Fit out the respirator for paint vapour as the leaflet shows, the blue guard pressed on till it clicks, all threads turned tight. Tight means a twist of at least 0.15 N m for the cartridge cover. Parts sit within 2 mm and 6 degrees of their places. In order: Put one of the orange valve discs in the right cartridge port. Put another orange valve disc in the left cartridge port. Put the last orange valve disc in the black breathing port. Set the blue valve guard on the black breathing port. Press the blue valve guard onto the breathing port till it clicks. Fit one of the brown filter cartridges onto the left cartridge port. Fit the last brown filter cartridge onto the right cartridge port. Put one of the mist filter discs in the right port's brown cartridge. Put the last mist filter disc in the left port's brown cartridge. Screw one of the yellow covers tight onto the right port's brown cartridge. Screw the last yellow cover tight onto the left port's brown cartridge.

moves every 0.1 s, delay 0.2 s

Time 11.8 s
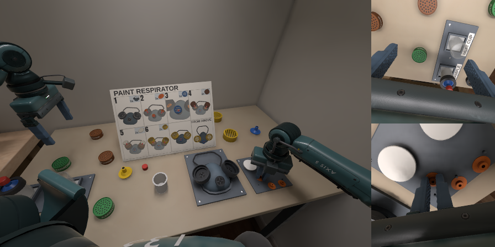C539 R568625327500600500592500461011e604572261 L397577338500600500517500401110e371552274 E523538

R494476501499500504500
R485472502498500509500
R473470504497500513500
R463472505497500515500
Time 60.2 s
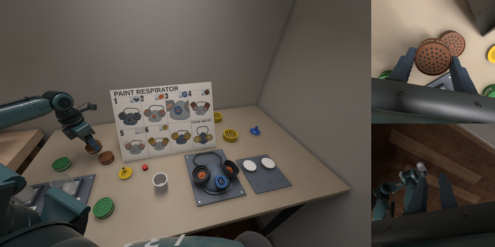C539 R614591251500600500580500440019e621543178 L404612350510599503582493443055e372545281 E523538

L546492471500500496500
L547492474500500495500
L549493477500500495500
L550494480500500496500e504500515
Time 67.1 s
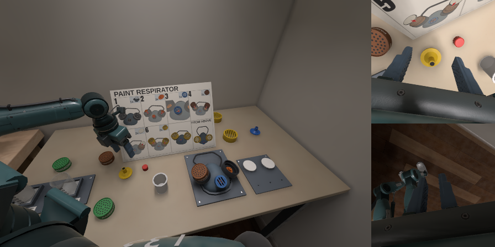C539 R614591251500600500580500440019e621544178 L436610342510599502590491458066e376543290 E523538

L461516512499497505500e500503496
L474515508499498504500e501503500
L488508504e500501500
L496502501e501500500
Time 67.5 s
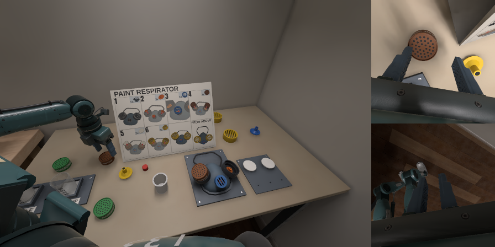C539 R614591251500600500580500440019e621544178 L415617348502600500593498464066e374544286 E523538

L500500500e500501500
hold
hold
hold
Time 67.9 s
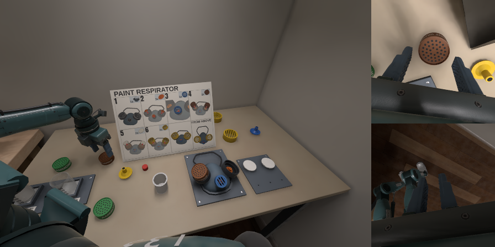C539 R614591251500600500580500440019e621543178 L412619349500600500593499464066e374544286 E523538

hold
L501500500
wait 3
L500507500
L500514500500500500496
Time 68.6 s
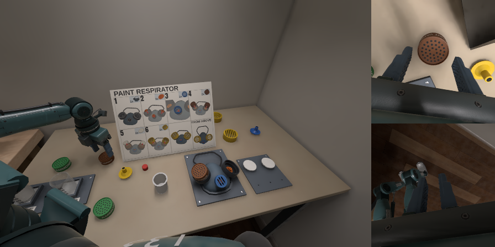C539 R614590251500600500580500440019e621543178 L412618348500600500593500464066e374544286 E523538

L500516500
L500514500
L500510500
L500506500
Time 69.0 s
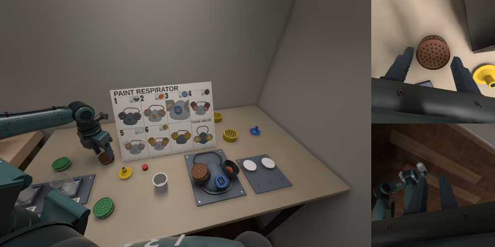C539 R614590251500600500580500440019e621543178 L412623348500600500593500464062e375544288 E523538

hold
hold
L500500500500500500460
L500500500500500500460
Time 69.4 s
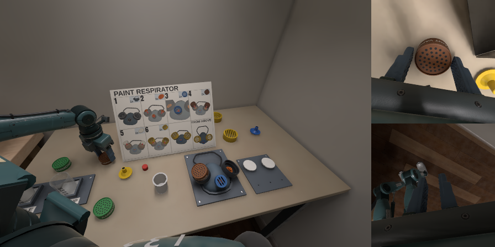C539 R614590251500600500580500440019e621543178 L412626348500600500593500464062e375544289 E523538

L500500500500500500460
L500500500500500500490
L500500500500500500490
L500500500500500500490
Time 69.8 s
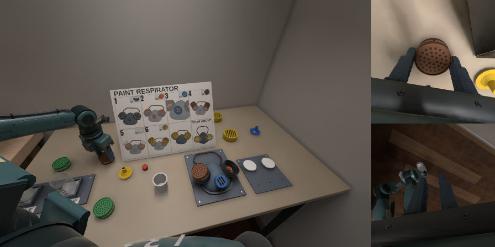C539 R614590251500600500580500440019e621543178 L412626349500600500593500464055e375544289 E523538

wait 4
L500490499
L501480499
L506471499500500501500
L512466498500500503500
L521461497499500504500
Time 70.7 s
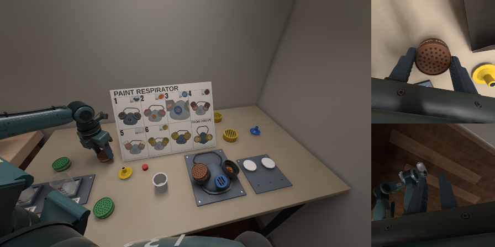C539 R614590251500600500580500440019e621544178 L412620348500600500593500464055e374544287 E523538

L529457495499500504500
L536459494499500504500
L541463494499500503500
L545468494499500503500e519487532
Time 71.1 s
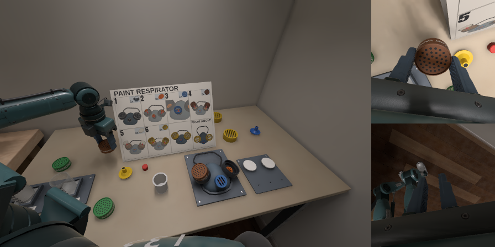C539 R614590251500600500580500440019e621543178 L422603347495600500593505465055e375543290 E523538

L547472493499500504500e523483534
L549477493499500504500e527481536
L550480492499500503500
L552483492498500503500
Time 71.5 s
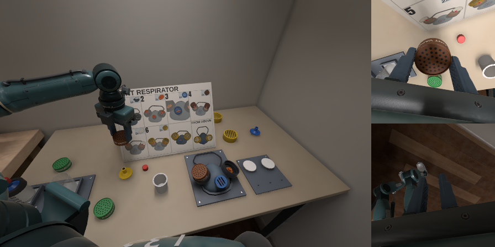C539 R614591251500600500580500440019e621543178 L442590344489599498593510465055e383538303 E523538

L552485492499500503500
L554488493499500504500
L554491493499500504500e551483529
L554494492499500503500e553484524
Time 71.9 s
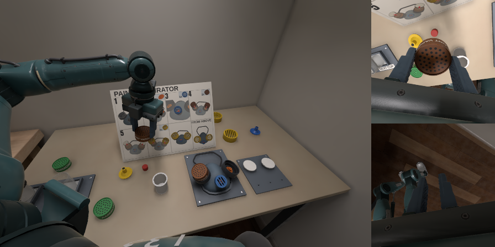C539 R614591251500600500580500440019e621543178 L464583341484599497592514464055e399531318 E523538

L554496492499500503500e555487520
L555499492499500503500
L555502492499500503500
L554506492499500503500
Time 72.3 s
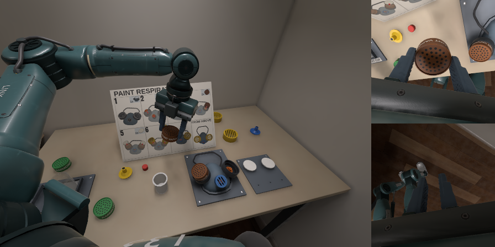C539 R614591251500600500580500440019e621544178 L487580338478597495591519464055e422524329 E523538

L553508492500500503500
L553512492500500503500
L553515492499500503500e560506494
L550521492499500503500
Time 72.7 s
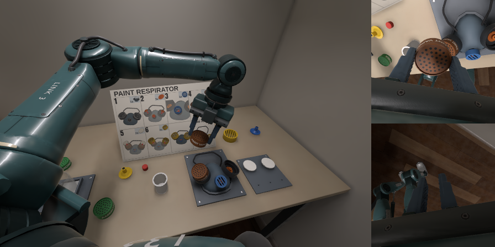C539 R614591251500600500580500440019e621543178 L511583334472596494590524464055e448524333 E523538

L547526493500500503500
L542533494500501503500
L536538495499501503500
L524535497499500503500
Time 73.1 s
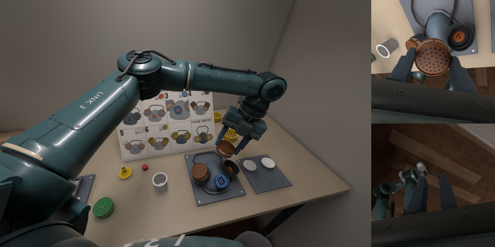C539 R614590251500600500580500440019e621543178 L534595330466594493589529464055e479532327 E523538

L513527499
L505515500
hold
hold
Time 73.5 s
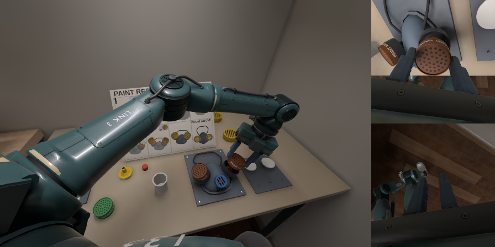C539 R614590251500600500580500440019e621543178 L541606329464593492588531464055e488539323 E523538

hold
hold
hold
L499500501
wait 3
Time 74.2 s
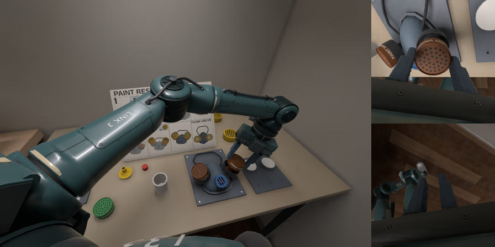C539 R614590251500600500580500440019e621543178 L541606329464593492588531464055e488540323 E523538

L499504500501500501500
L497509500
L497511500
L496509500e500500501
L496509499e498501502
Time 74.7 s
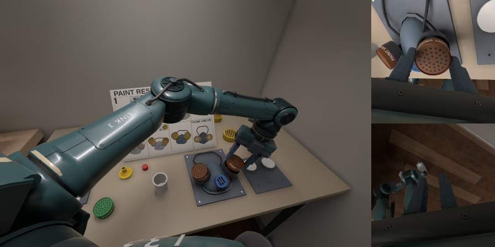C539 R614590251500600500580500440019e621543178 L540608329463593493587532464055e488541323 E523538

L496510499e497504502
L495514499
L494515499
L494514499
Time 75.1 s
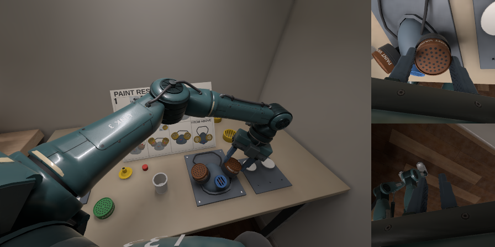C539 R614591251500600500580500440019e621544178 L539612329463593493588532464055e487542324 E523538

hold
hold
L498507499
L500501500
L501498500
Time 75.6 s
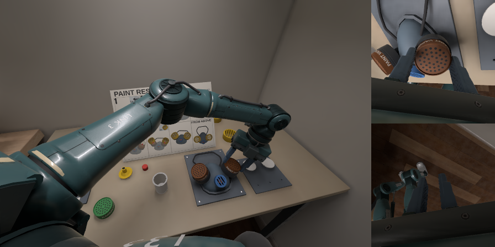C539 R614591252500600500580500440019e621544178 L539612329464593494588532464055e487542324 E523538

L501497500
L501496500
hold
hold
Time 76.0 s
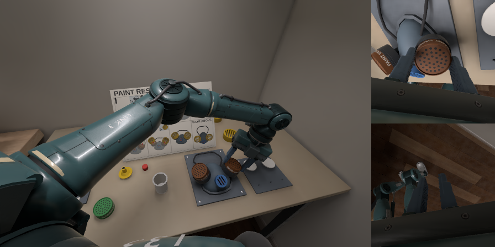C539 R614590251500600500580500440019e621543177 L539612329463593493588532464055e487542324 E523538

hold
L499501499
L499503499500501501511
hold
hold
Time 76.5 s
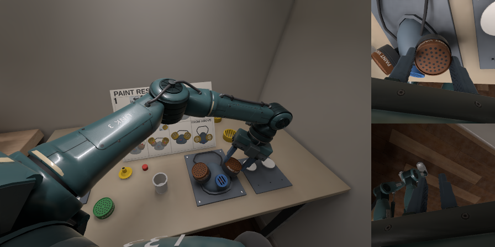C539 R614590251500600500580500440019e621543178 L539611329464593493588532464055e487542324 E523538

hold
hold
hold
R494503511 L504490501
R487507522500500500505 L506479501
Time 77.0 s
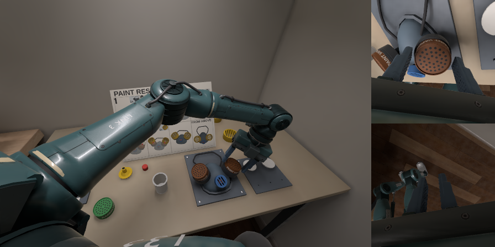C539 R614590251500600500580500440019e621543178 L539612329463593493587532463066e487542324 E523538

R482509532 L496474502500500498500
R479509536500500500507 L481475501500500497500e471477514
R477508538501500500500 L465477501501499496500
R477508538501500500506 L456480501501500496500
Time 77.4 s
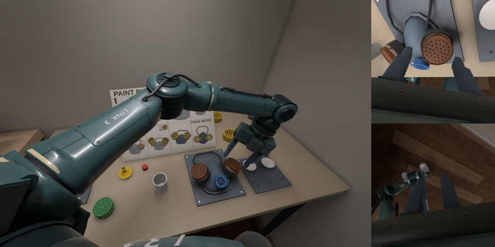C539 R608593262500600500580500440028e625542187 L538604330464593494588531463066e486539324 E523538

R477508538 L450484500501500495500
R477508538501500500506 L449488500501500495500
R477507538 L448491500500500495500
R477507538500500500505e496496548 L448494501500500496500e439493502
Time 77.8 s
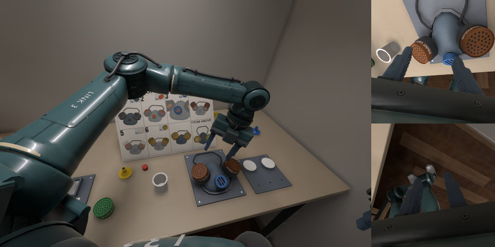C539 R599597278500600500580500439040e629540207 L519596329471596495590525464066e465530332 E523538

R477507538 L447496501501500496500e439495497
R477507538501500500506 L447496500501500496500e438498492
R477508538 L447497500500500495500e439502487
R478508537501500500506 L448498501500500496500e439504482
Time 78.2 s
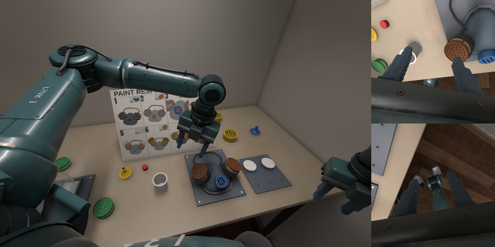C539 R589600294500600499580499439051e628539228 L497593330478598497591519464066e438527333 E523538

R477509537 L448498501501500496500e439507476
R477509537 L448498500501500496500e440509470
R477510538 L447498500501500495500
R478511537 L447498500501499495500
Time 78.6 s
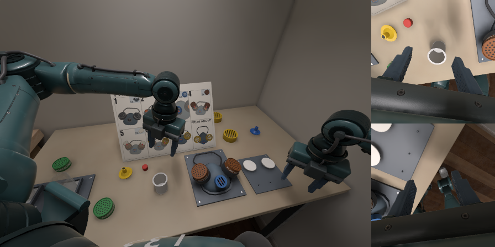C539 R579604310500600500579500439059e621540247 L475592330486599498592512464066e411529326 E523538

R479513536 L447497501501499496500
R479515535500500500503 L448497500501500496500
R479519534 L448496500501500496500
R481522531 L449495500500500496500
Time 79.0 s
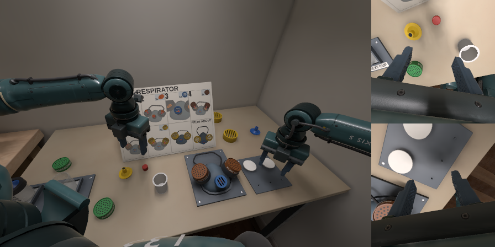C539 R570609327500600500579500439059e611543263 L452591330493600499593506465066e387536308 E523538

R486521523 L459496500500500497500
R491517514 L472497500501500498500
R497510507 L486498500
L495499500
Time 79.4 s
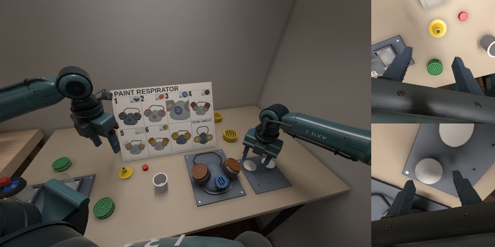C539 R563617338500600499579499439062e599549274 L433589330500600500593500464066e374544286 E523538

hold
hold
R500506500
R500512500500500500497
R500512500
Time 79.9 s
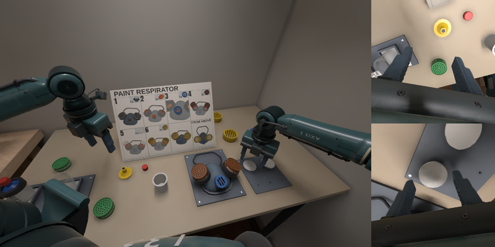C539 R563619339500600500579500439062e597550275 L430589330500600501593500464066e373545283 E523538

R500508500500500500497
R500505500
R500504500
hold
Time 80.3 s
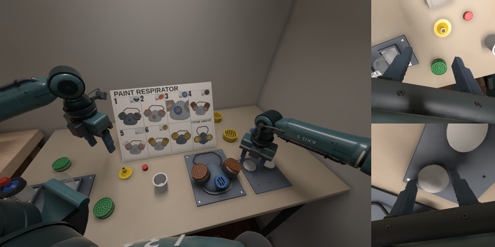C539 R563624340500600500579500439056e596553275 L430589330500600500594500465066e373545283 E523538

hold
R500500500500500500497
hold
R500500500500500500497
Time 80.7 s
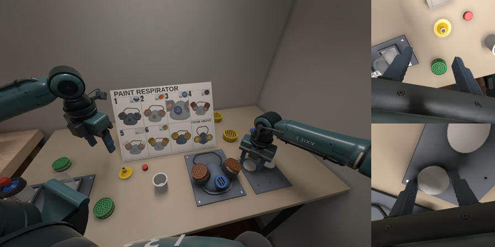C539 R563624340500600500579500439056e596553275 L430589330500600500594500465066e373545283 E523538

hold
R500500500500500500497
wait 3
R500492500
R499484500500500501500
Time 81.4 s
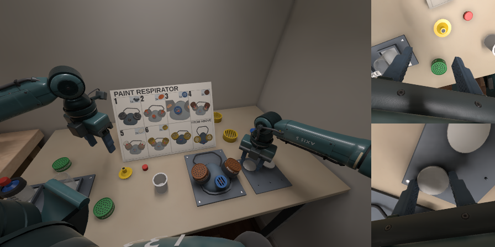C539 R563624340500600500579500439050e596553275 L430589330500600500594500465066e373545283 E523538

R496477498500500505500
R491474495498500509500
R483470492497500513500
R475469489497500515500
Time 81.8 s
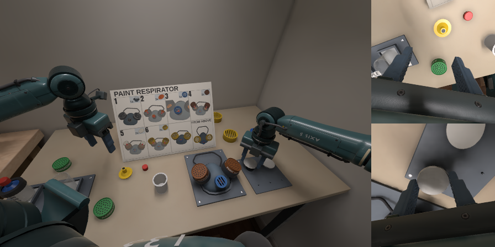C539 R562619339497600500579502439050e598551275 L430589330500600500594500465066e373545283 E523538

R468474485496500516500
R464481483496500516500
R470492485497500512500
R478500490498500509500
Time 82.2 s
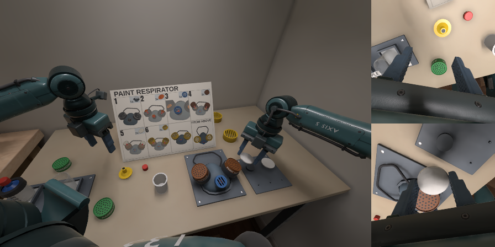C539 R552606335476597495578516439050e601549272 L430589330500600500594500465066e373545283 E523538

R488503495
hold
hold
hold
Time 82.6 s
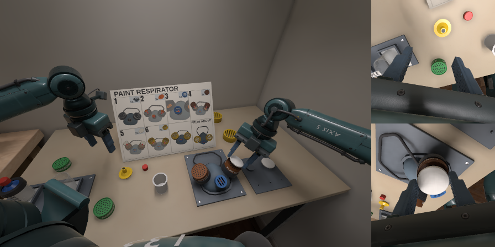C539 R542604330464593492575524438050e602552271 L430589330500600500594500465066e373545283 E523538

R499503500500500501500
R498507500501500501500
R498508500
R498506500500500500509
hold
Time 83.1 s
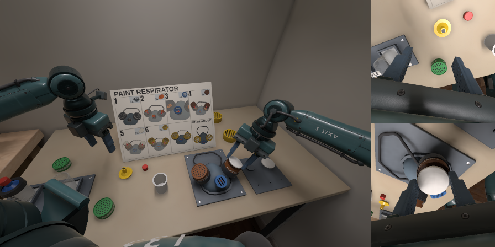C539 R541606330463593493575525439050e602553271 L430589330500600500594500465066e373545283 E523538

hold
hold
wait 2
R503493500
R508487502
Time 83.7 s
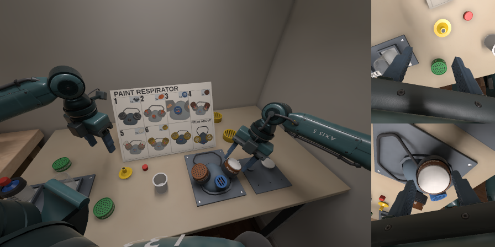C539 R541607330463593493575525439059e601554271 L430589330500600500594500465066e373545283 E523538

R518486505501500497500
R529490509502500493500
R539498513502500490500
R547505516502500488503
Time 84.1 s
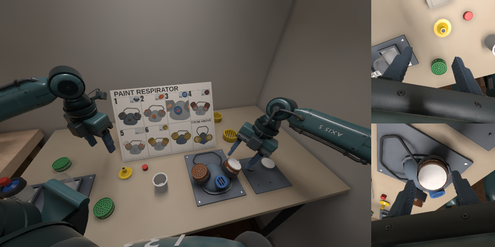C539 R545603331464593493575524439059e603551271 L430589330500600500594500465066e373545283 E523538

R549512516502500488500
R549517515502500487500
R545523515502500487500
R541526514502500488500
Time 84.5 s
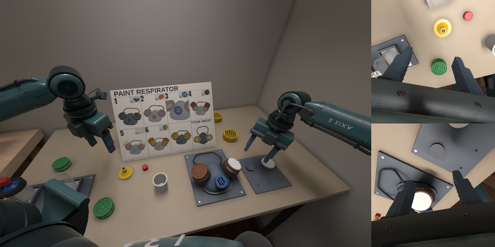C539 R563605337480598496578514439062e603548270 L430589330500600500594500465066e373545283 E523538

R529526509502500490500
R517521506502500493500
R508512503501500496500
hold
